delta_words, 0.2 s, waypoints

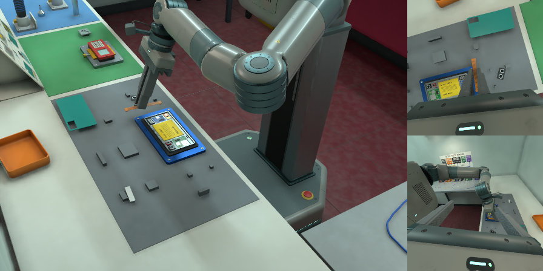R -166 412 1205, 64 37 -68, -77 27 -58, 128. L -142 703 993, -31 94 -14, -40 0 92, 11. Base. Camera 754, 2 63 77, 100 -4 0

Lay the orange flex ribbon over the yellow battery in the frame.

R tipaway 0 L right 15 up 3 near 13 cw 17 close 2 B500500500
